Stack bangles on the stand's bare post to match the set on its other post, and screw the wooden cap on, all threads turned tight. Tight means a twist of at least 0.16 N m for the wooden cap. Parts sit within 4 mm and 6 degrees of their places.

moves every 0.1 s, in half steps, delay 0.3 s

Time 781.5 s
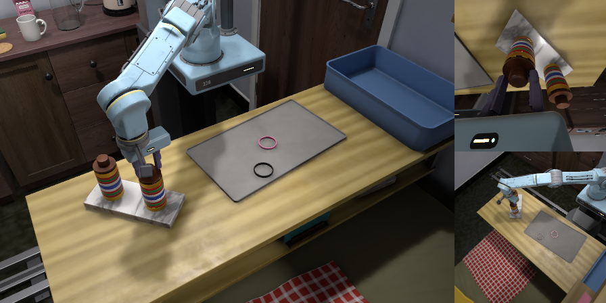C543 R450661402500600500427500431038e470605481

R517500501500392500500
R515500504500392500500
R515500507500394500500
R515500510499392502500
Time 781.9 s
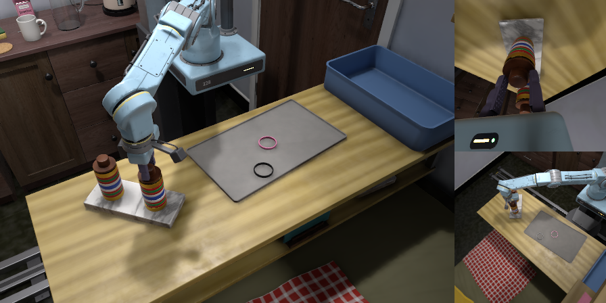C543 R454661400500600500499500400038e468607481

R514498514499388502500
R509498517500390500500
R505500517500390500500
R502500517500386500500
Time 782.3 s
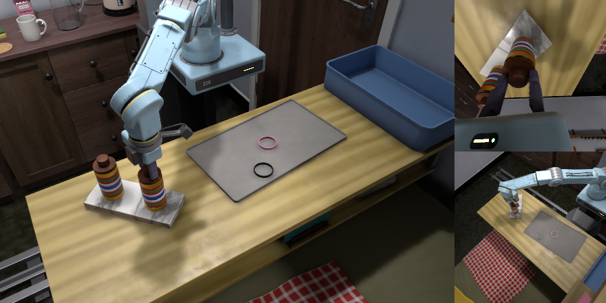C543 R457662402500600500573500431038e469602482

R498500519500390500500
R493500518499390502500
R493500515499394502500
R490500513500392500500
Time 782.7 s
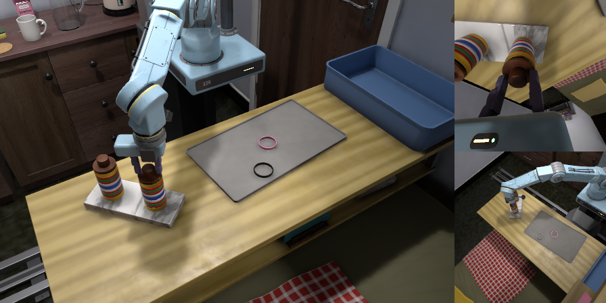C543 R459661405500600500600500508038e467595485

R484502510500396500500
R482500506500396500500
R483500505500396500500
R484502500500400500500
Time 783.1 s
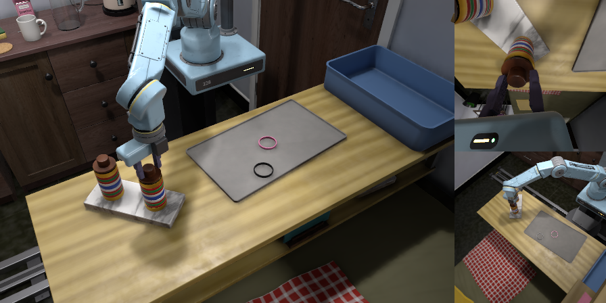C543 R457662409500600500553500584038e461590488

R483502499500396500500
R485502496500408500500
R491500493498428499496
R496500492498456499500
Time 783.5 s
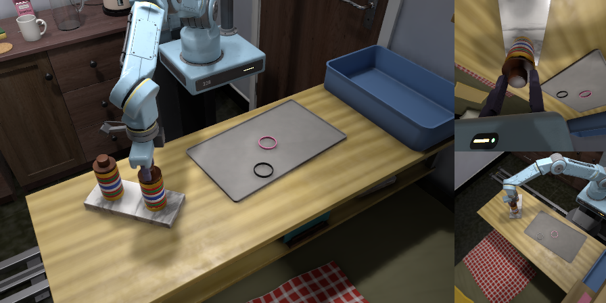C543 R453662410500600500488500599038e456590489

R501500493500482500482
R504500495
hold
R500500500500500500500
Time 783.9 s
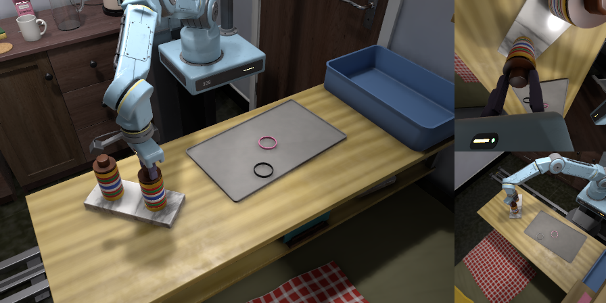C543 R451662409500600500439500579034e453592488

hold
hold
R503500502500524500500
R505502504500550500500
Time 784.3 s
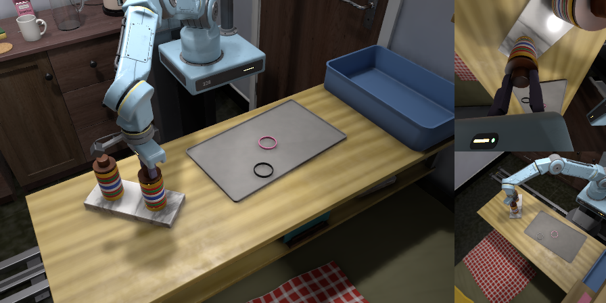C543 R452662408500600500437500578028e453593488

R509502505500576500500
R512502504500594500500
R512502502500600500500
R513504500501604498500
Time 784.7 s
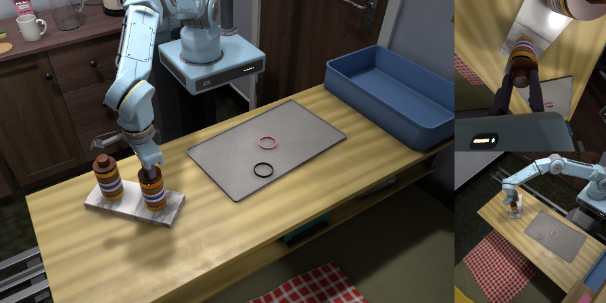C543 R452662408500600500452500588028e454592488

R511504499501584498500e512502497
R507504498500556500500
R504504498500542500500
R504504498503536500500
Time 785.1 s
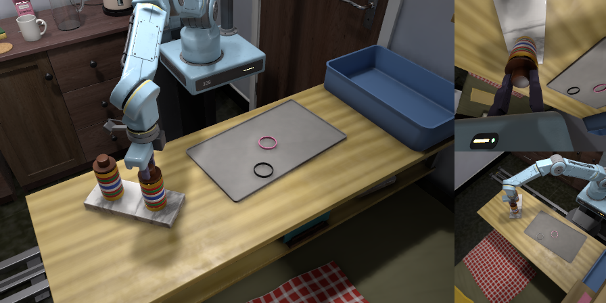C543 R455662409500600500524500597028e459591488

R504504498503536500500
R504504498500536500500
R504504498500546500500
R507504495501574498500
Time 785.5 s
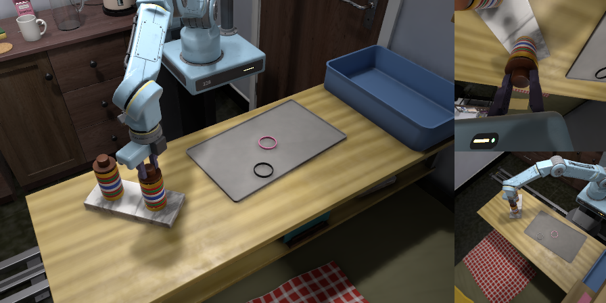C543 R456662408500600500557500582028e461591487

R506504492501588498500
R505504494501570498500
R504504495501548498500
R502504497501538498500
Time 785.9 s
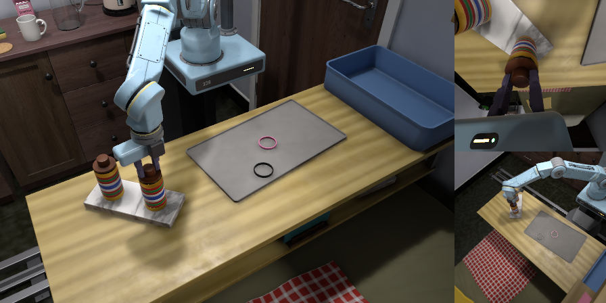C543 R457662407500600499584500554028e463592487

R502504497501538498500
R502504497501536498500
R501504496501544498500
R501504493501572498500
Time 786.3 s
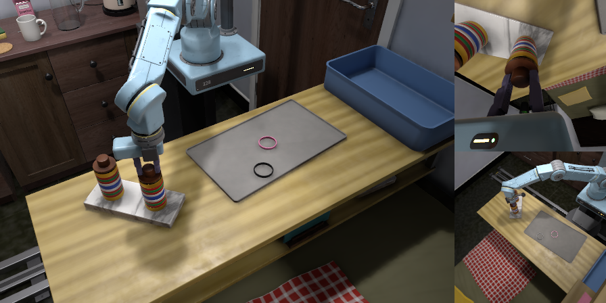C543 R457662406499600499599501514028e466594486

R499504492501590498500
R498504493501574498500
R498504496500552497500
R500504497500540497500
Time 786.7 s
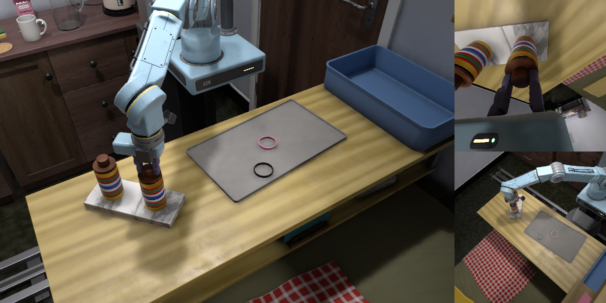C543 R457662404499600500597501474028e468596484

R500504497501538498500
R500504497501536498500
R498504496500540497500
R495504496500566497500
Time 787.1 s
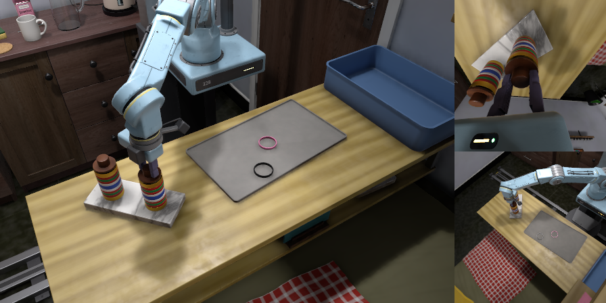C543 R456662403499600500574500432028e469600483

R491504495501590498500
R492504497501578498500
R496502499498554499500
R498502499498538499500
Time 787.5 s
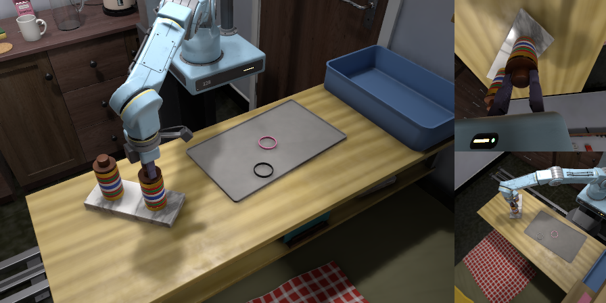C543 R455662402500600500539500408028e469603482

R498504499500536500500
R498504499500536500500
R498504499500538500500
R494504501500556497500
